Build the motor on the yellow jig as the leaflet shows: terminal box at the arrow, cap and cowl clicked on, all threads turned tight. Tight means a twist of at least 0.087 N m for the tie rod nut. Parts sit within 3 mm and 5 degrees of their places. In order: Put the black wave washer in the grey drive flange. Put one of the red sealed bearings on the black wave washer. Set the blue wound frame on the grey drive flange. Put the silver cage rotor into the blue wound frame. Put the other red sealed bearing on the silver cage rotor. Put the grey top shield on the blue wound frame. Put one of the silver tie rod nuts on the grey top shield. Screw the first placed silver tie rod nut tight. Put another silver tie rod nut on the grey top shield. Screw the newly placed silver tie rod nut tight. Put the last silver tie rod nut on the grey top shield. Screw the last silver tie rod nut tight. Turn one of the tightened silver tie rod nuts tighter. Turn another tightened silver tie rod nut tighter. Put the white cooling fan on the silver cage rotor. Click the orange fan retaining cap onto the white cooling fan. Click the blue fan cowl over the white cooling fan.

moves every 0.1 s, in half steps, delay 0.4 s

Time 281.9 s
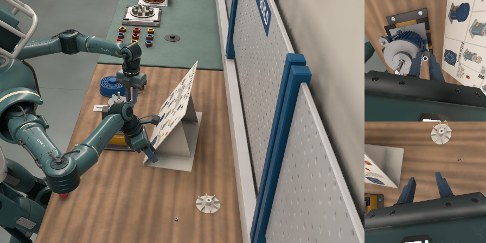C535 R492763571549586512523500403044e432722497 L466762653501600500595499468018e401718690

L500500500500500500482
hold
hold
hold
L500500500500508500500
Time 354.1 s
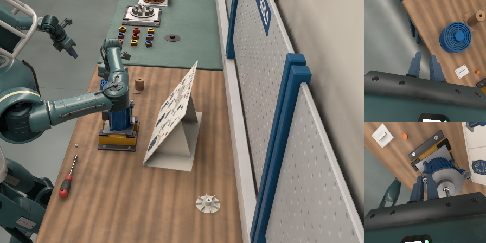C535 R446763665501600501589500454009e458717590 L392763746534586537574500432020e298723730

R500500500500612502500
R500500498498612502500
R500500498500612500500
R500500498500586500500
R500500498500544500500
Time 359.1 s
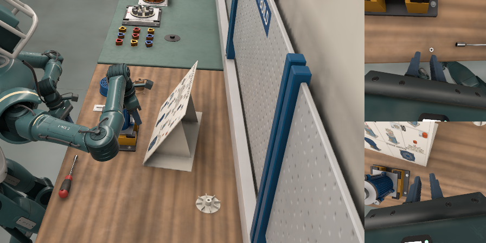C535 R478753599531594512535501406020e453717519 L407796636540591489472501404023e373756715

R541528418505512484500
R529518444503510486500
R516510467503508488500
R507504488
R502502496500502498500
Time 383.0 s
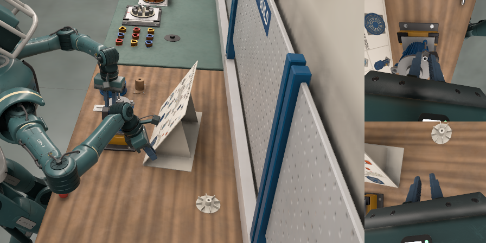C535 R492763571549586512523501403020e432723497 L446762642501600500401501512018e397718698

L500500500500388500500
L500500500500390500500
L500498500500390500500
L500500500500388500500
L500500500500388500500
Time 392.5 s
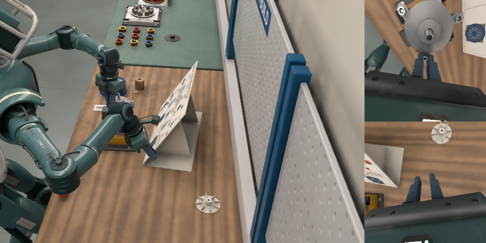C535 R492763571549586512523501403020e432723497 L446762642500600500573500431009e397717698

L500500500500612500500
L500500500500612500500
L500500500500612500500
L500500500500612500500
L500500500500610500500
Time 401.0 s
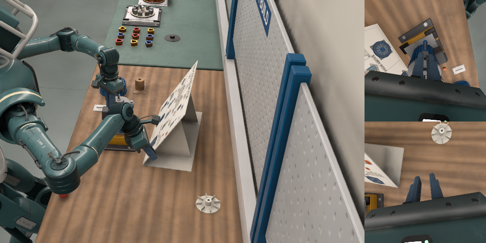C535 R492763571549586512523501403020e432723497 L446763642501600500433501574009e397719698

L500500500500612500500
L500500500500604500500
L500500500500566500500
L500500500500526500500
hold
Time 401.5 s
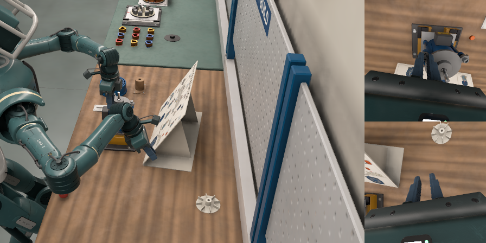C535 R492763571549586512523501403020e432723497 L446763642500600500527500596009e397720698

hold
L500500500500500500510
L500500500500500500509
hold
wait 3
L500500500500492500500
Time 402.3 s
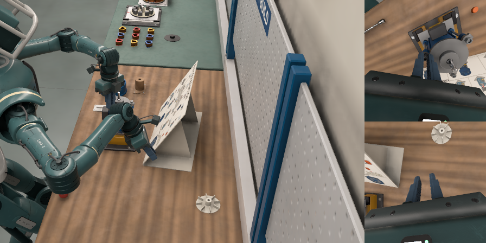C535 R492763571549586512523501403020e432723497 L446763642500600500563500578009e397720698

L500500500500454500500
L500500500500414500500
L500500500500394500500
L500500500500390500500
L500500500500390500500
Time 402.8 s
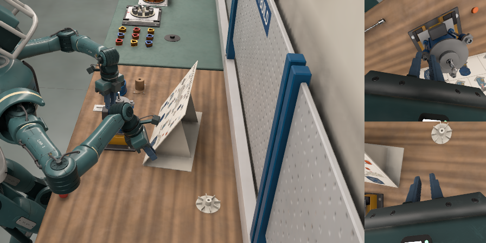C535 R492763571549586512523501403020e432723497 L446763642500600500558500581018e397720698

L500500500500388500500
L500500500500388500500
L500500500500388500500
L500500500500390500500
L500498500500390500500e500502500
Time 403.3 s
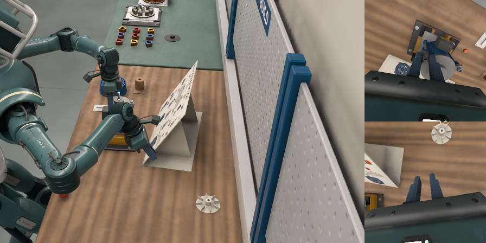C535 R492763571549586512523501403020e432723497 L446763642500600500477500597018e397719698

L500498500500388500500
L500500500500388500500
L500500500500388498500
L500500500500390498500
L500500500500390500500
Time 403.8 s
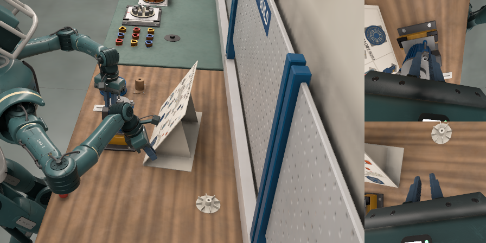C535 R492763571549586512523501403020e432723497 L446763642500600500405500532018e397719698

L500500500500388500500
L500500500500388500500
L500500500500390500500
L500500500500390500500
L500500500500388500500e500502500
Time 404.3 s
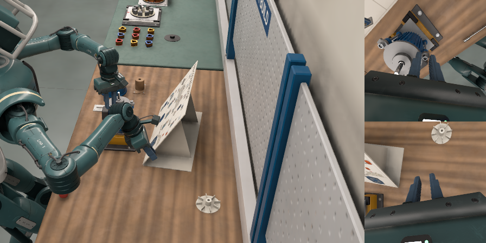C535 R492763571549586512523501403020e432723497 L446763642501600500422501437018e397718698

L500500500500388500500
L500502500500388500500
L500500500500390500500
L500500500500390500500
L500500500500388500500
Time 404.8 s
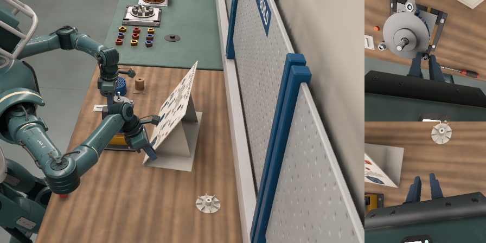C535 R492763571549586512523501403020e432723497 L446763642500600500512500401018e397718698

L500500500500396500500
L500500500500434500500
L500500500500474500500
hold
L500500500500500500482
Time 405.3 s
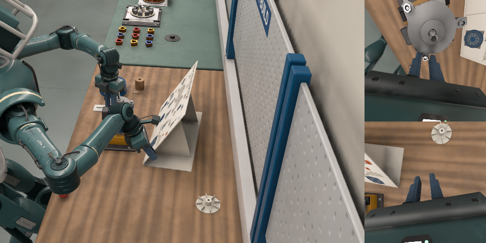C535 R492763571549586512523501403020e432723497 L446763642500600500590500457018e397717698

hold
hold
hold
L500500500500508500500
L500500500500546500500
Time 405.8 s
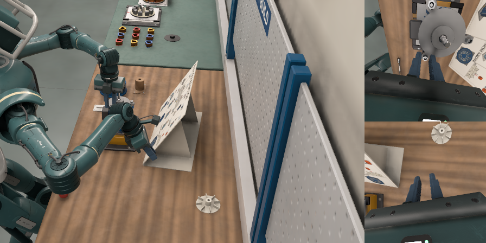C535 R492763571549586512523501403020e432723497 L446763642500600500599500485010e397717698

L500500500500586500500
L500500500500606500500
L500500500500610500500
L500500500500612500500
L500500500500612500500
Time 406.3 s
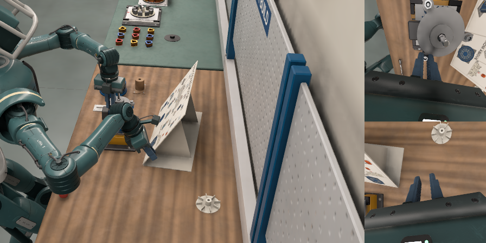C535 R492763571549586512523501403020e432723497 L446763642500600500596500473009e397717698

L500500500500610500500
L500500500500610500500
L500500500500612500500
L500500500500612500500
L500500500500612500500
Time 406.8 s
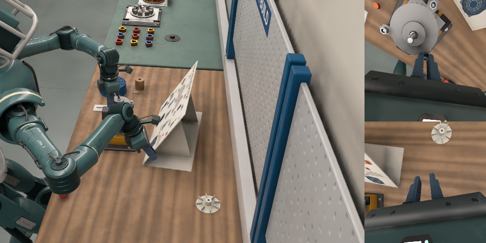C535 R492763571549586512523501403020e432723497 L446763642501600500530500405009e397718698

L500500500500610500500
L500500500500610500500
L500500500500612500500
L500500500500612500500
L500500500500612500500
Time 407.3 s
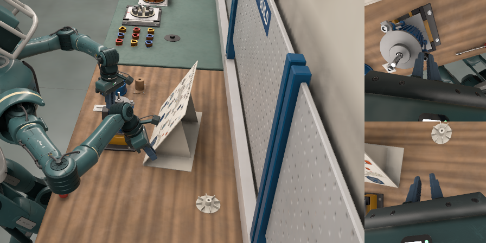C535 R492763571549586512523501403020e432723497 L446763642501600500436500424009e397718698

L500500500500612500500
L500500500500610500500
L500500500500610500500
L500500500500612500500
L500500500500612500500
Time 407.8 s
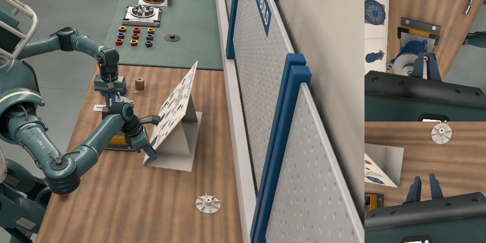C535 R492763571549586512523501403020e432723497 L446763642501600500401501514009e397719698

L500500500500610500500
L500500500500610500500
L500500500500612500500
L500500500500612500500
L500500500500604500500
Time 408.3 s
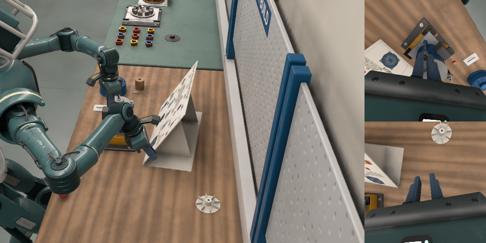C535 R492763571549586512523501403020e432723497 L446763642501600500459501591009e397720698

L500500500500566500500
L500500500500526500500
L500500500500506500500
hold
hold
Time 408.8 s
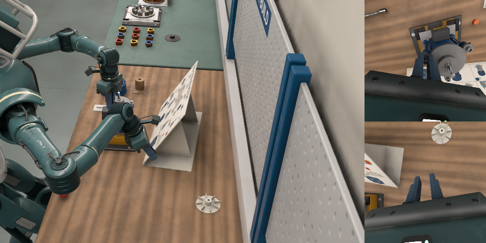C535 R492763571549586512523501403020e432723497 L446763642500600499553500585009e397720698

L500500500500500500510
L500500500500500500509
hold
hold
L500500500500494500500
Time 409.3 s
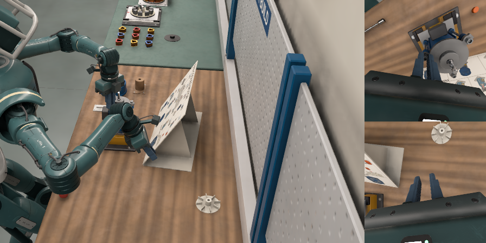C535 R492763571549586512523501403020e432723497 L446763642500600499562500578009e397720698

L500500500500462500500
L500500500500426500500
L500500500500408500500
L500500500500404500500
L500500500500404500500
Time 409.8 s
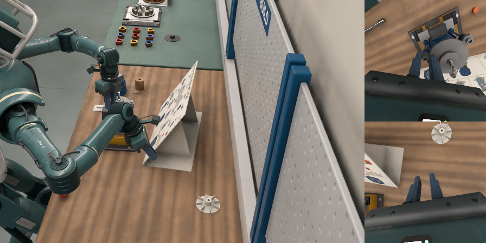C535 R492763571549586512523501403020e432723497 L446763642500600499561500579018e397720698

L500500500500410500500
L500500500500442500500
hold
hold
L500498500500500500482
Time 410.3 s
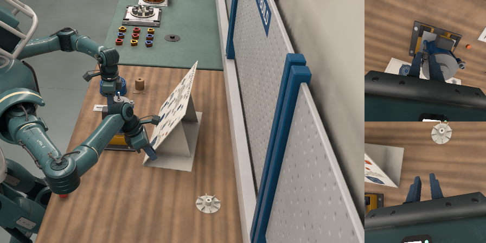C535 R492763571549586512523501403020e432723497 L446763642501600500480501598018e397719698

hold
hold
hold
L500500500500506500500
L500500500500534500500
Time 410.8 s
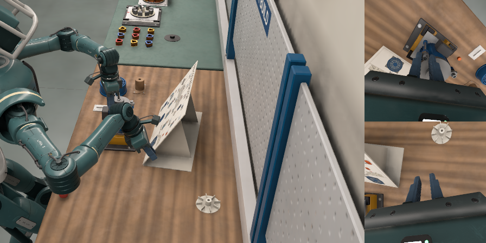C535 R492763571549586512523501403020e432723497 L446763642501600500463501593013e397719698

L500500500500564500500
L500500500500580500500
L500500500500578500500
L498500500500552500500
hold
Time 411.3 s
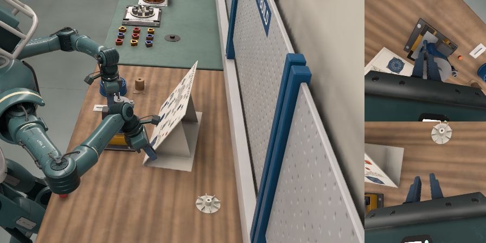C535 R492763571549586512523501403020e432723497 L446763642501600500472501596009e397719698

hold
hold
L500500500500502502511
hold
hold
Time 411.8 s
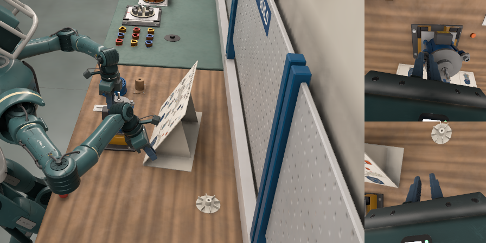C535 R492763571549586512523501403020e432723497 L447763642501600500522500598009e397720698

hold
hold
hold
L500500500500480500500
L500498500500444500500
L500498500500418500500
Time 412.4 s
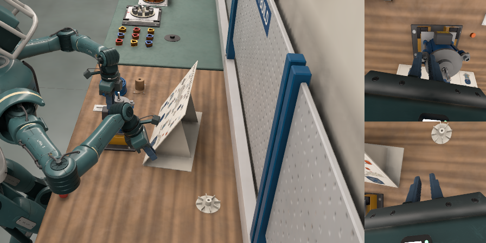C535 R492763571549586512523501403020e432723497 L446763642500600500522500597020e397719698

L500498500500408500500
L500498500500406500500e500502500
L500498500500406500500
L500498500500406500500
L500498500500408500500
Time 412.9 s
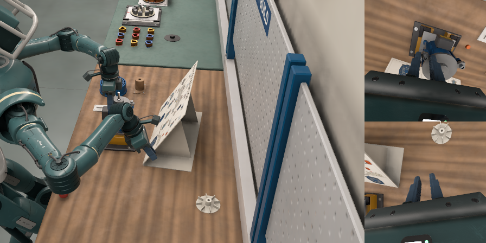C535 R492763571549586512523501403020e432723497 L446763642500600500489500599020e397719698

L500498502500408500500
L500498502500406500500
L500496500500424500500
L500490498500454500500
L500488500500476500500
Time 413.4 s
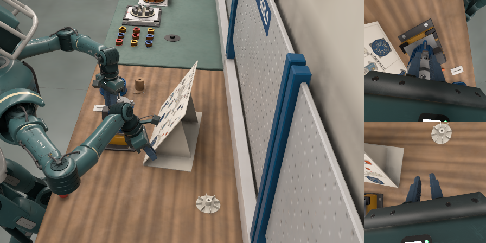C535 R492763571549586512523501403020e432723497 L446762642500600499418501557020e397719698

L498488504500484500500
L491492512500482500500
L481496519500478500500
L472500529500472500500
L468500536500466500500
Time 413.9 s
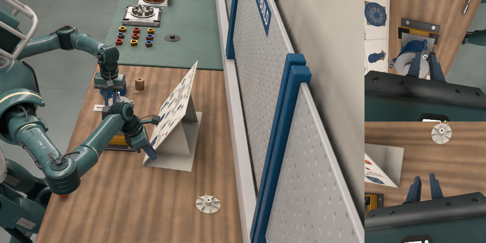C535 R492763571549586512523501403020e432723497 L446760642500600499400501505020e397717698

L470500540500462500500e472510541
L474500541500462500500
L490502538500462500500
L510500537500460500500
L526500537500460502500
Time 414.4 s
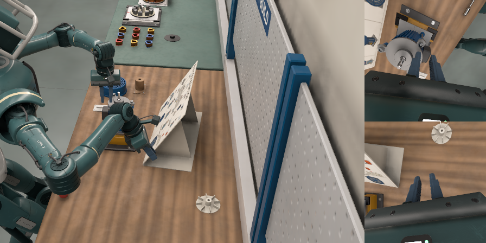C535 R492763571549586512523501403020e432723497 L441759648501600499402501482020e393717705

L532500536502462502500
L532500534502466500500
L527498527500470498500
L519502521500478498500
L511506511500484500500
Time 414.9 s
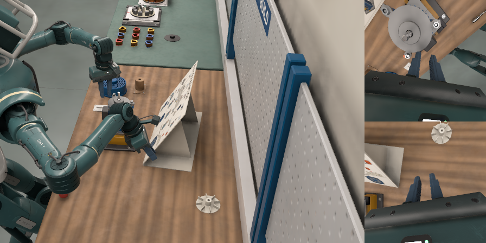C535 R492763571549586512523501403020e432723497 L441759658501600499414500448020e388718711

L506512504500488500500
L502518500500488500500
L500518500500490500500
L500510500
hold
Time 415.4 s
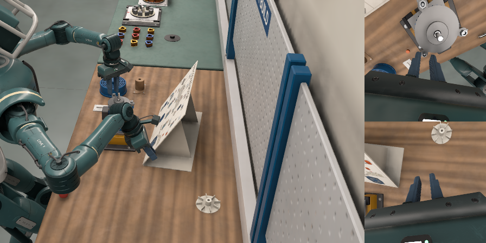C535 R492763571549586512523501403020e432723497 L447760665501600500430500429020e388718711

hold
L500500500500500500480
hold
hold
hold
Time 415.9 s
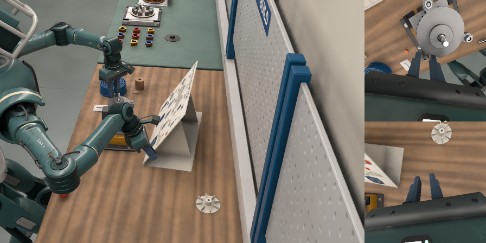C535 R492763571549586512523501403020e432723497 L447763665501600500434500425020e388720711

L500500500500520500500
L500500500500556500500
L500500500500582500500
L500500500500590500500
L500500500500592500500
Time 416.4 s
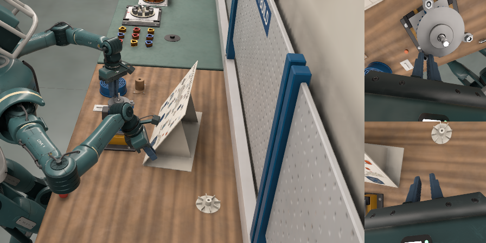C535 R492763571549586512523501403020e432723497 L447763665501600500434500425009e388720711

L500500500500592500500
L500500500500592500500
L500500500500594500500
L500500500500594500500
L500500500500594500500
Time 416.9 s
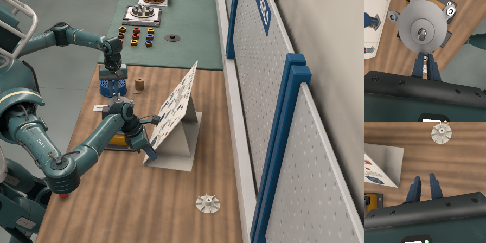C535 R492763571549586512523501403020e432723497 L447763665501600500400501497009e388720711

L498500500500574500500
L498500500500538500500
hold
hold
L500500500500502500510
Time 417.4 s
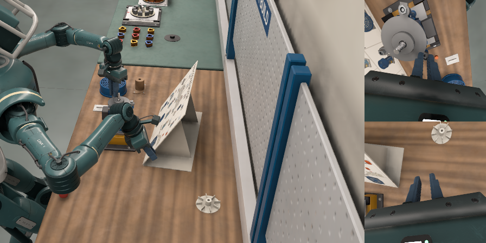C535 R492763571549586512523501403020e432723497 L447763665501600499424501565010e388720711

hold
hold
hold
L500500500500494500500
L500498500500468500500
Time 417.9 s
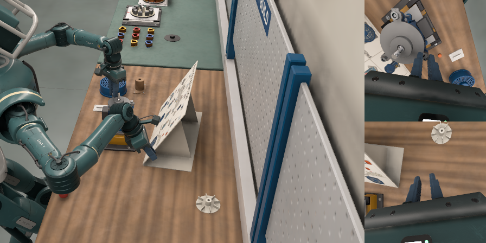C535 R492763571549586512523501403020e432723497 L447763665501600499431501572020e388720711

L500498500500438500500
L500498500500424500500
L500498500500422500500
L500498500500420500500
L500498500500424500500
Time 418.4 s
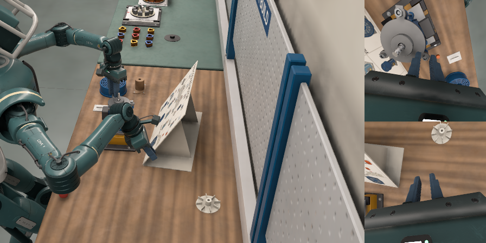C535 R492763571549586512523501403020e432723497 L447763665501600500417501555020e388720711

L500492500500446500500
L500486500500470500500
L502486500500482500500
L508488500500484500500
L520494503500482500500
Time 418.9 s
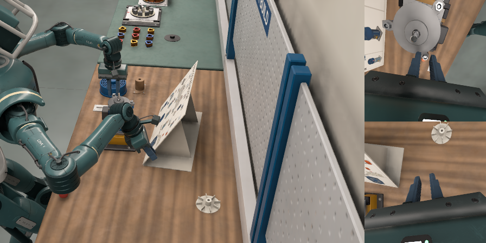C535 R492763571549586512523501403020e432723497 L447762665501600500400501496020e388720711

L532498506500476500500
L543500510500468500500
L549500511500464500500
L550500505500462500500
L544500496500462500500
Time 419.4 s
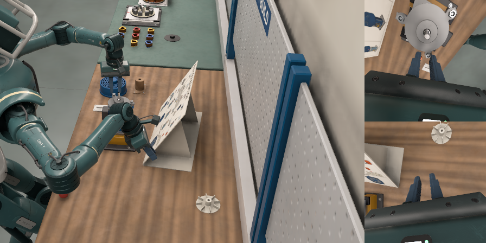C535 R492763571549586512523501403020e432723497 L450759665501600500402501478020e389718709

L533500482500460498500
L522500465500460498500
L516500455502462498500
L515500453502464500500
L512500459500468500500
